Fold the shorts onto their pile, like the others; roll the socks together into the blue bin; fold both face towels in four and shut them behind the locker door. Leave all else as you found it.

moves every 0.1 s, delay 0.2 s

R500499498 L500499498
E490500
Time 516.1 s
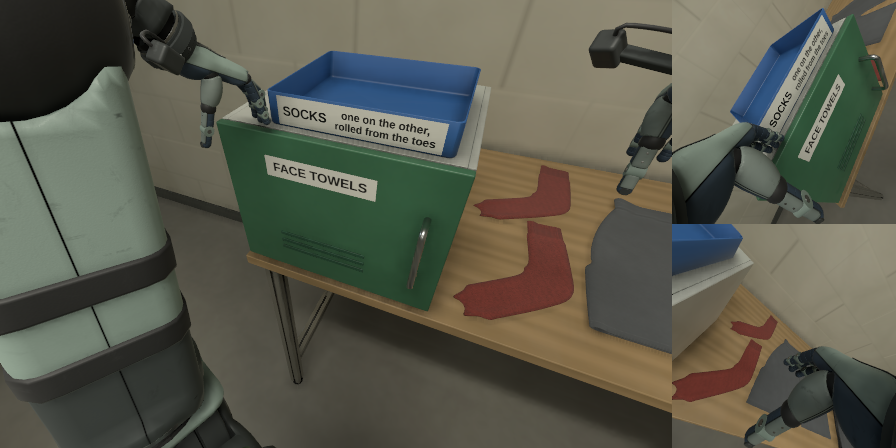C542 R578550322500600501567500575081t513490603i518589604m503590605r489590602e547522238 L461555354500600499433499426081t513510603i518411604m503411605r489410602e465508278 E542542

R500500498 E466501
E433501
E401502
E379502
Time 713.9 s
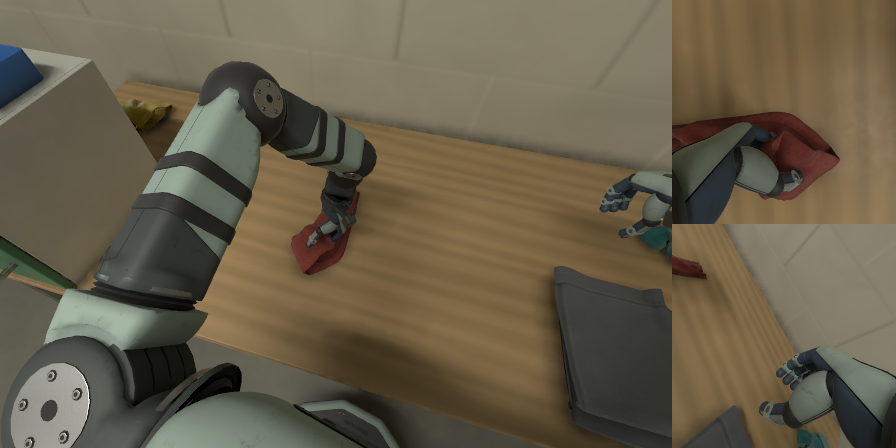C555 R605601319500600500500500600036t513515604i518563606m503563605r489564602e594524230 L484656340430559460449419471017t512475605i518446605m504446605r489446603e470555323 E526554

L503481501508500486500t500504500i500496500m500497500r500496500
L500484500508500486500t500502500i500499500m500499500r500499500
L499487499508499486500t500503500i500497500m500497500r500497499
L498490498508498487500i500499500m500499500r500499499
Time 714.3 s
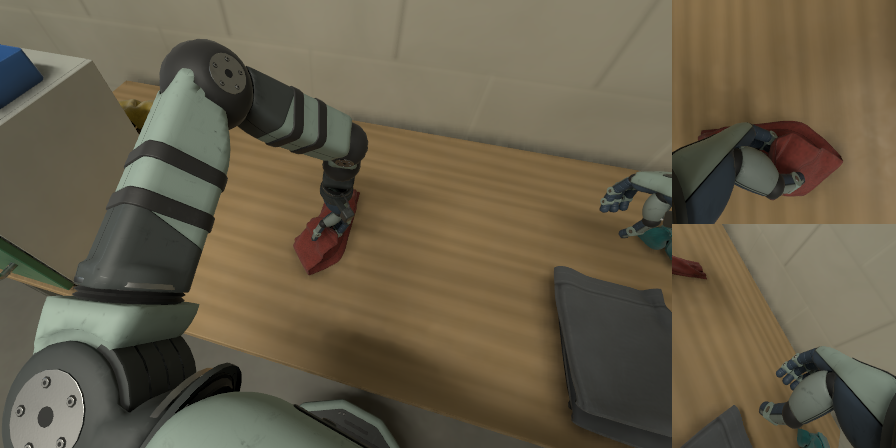C555 R605601319500600500500500600036t513515604i518563606m503563605r489564602e594524230 L487650342440572467437431464022t512478605i518443605m504443605r489443603e459549323 E526554

L497492498508498487500t501503500i500497500m500497500r500497500
L495493497508498487500t501501500i500499500m500499500r501499500
L494493497508498487500t500502500i500498500m500497500r501497500
L493494497509498487500m500499500r500499500
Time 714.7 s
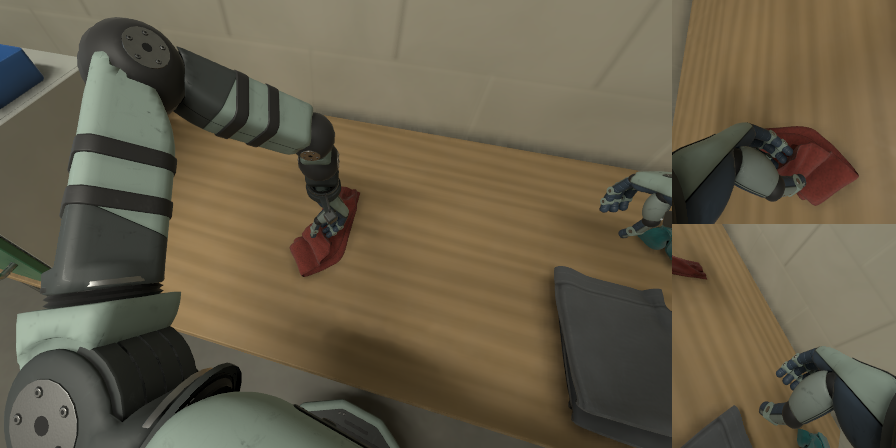C555 R605601319500600500500500600036t513515604i518563606m503563605r489564602e594524230 L488646342456587475426450456027t512481604i518441605m504441605r489440602e443544322 E526554

L492494496509498487500t500503500i500498500m500498500r500498500
L491495495508498487500t500502500
L490496495508498487500t500502500i500498500m500498500r500498500
L488496495508498487500
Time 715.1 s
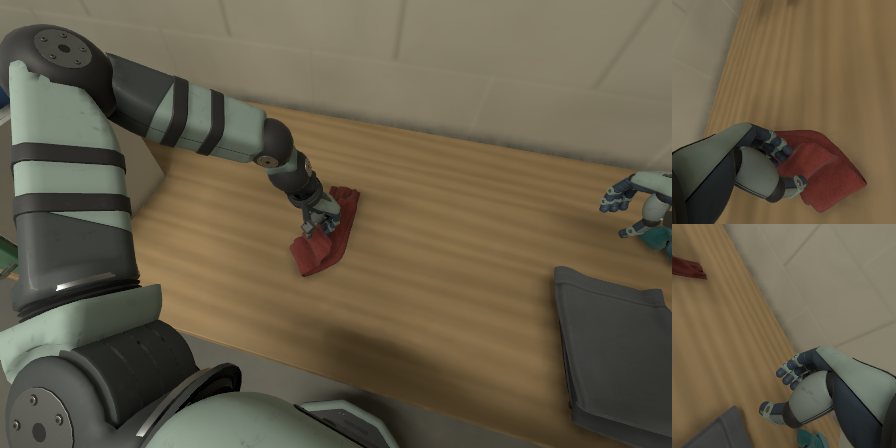C555 R605601319500600500500500600036t513515604i518563606m503563605r489564602e594524230 L485644341478597488419475447032t513483604i518438605m504439605r490438602e422546317 E526554

L487497494509498487500t500502500i500498500m500498500r500498500
L486497493509498487500
L486498493508498488500t500502500i500498500m500498500r500498500
L486499494507499489500
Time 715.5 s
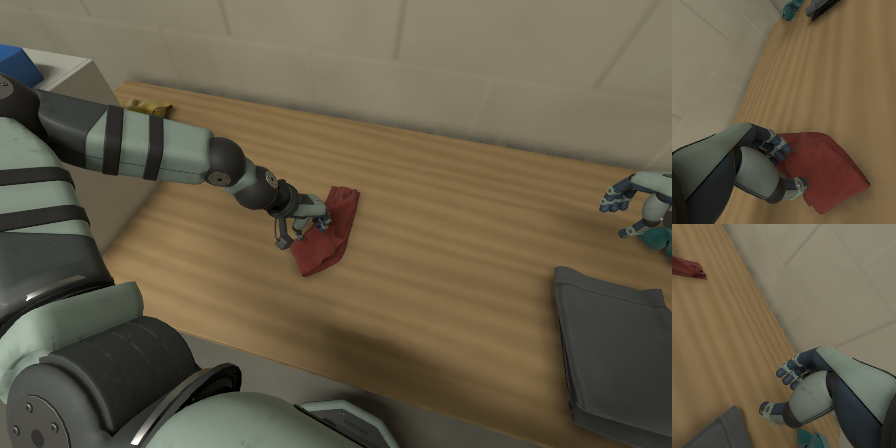C555 R606601319500600500500500600036t513515604i518563606m503563605r489564602e594524230 L482643340495600498418495443035t512484604i518437605m503437605r490436602e407553311 E526554

L488499495505499492500t500502500
L492499495503499494500m500499500r500499500
L496500497
L499500498501500499500
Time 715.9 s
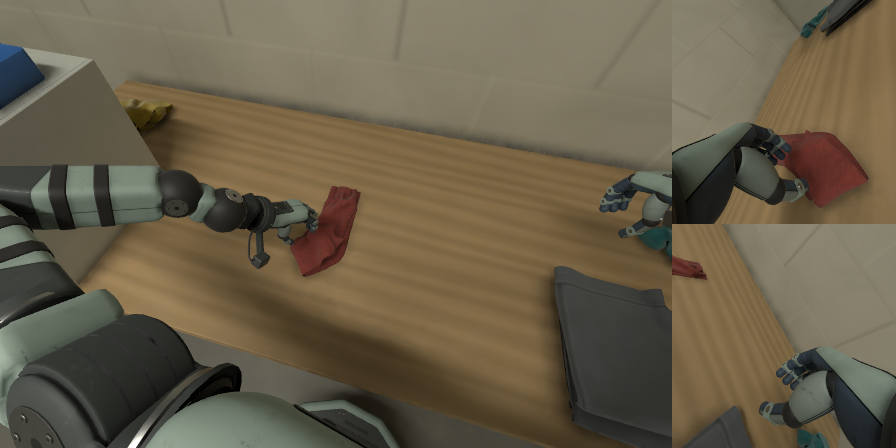C555 R606601320500600500500500600036t513515604i518563606m503563605r489564602e595524231 L477642338511599509420514442038t512486604i518435605m503435606r490435602e390570298 E526554

hold
hold
hold
hold
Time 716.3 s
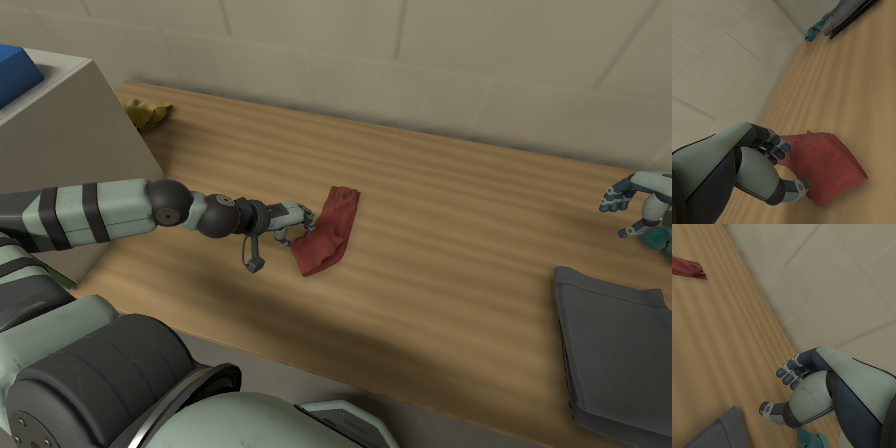C555 R606601320500600500500500600036t513515604i518563606m503563605r489564602e594524231 L476642337514598511421518442040t512487604i518435605m503434606r490434602e387576294 E526554

hold
L499499498
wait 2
L505501504499500501500t500499500m500501500r500501500
L512503509498500503500t500498500i500501500m500502500r500502500e526457533
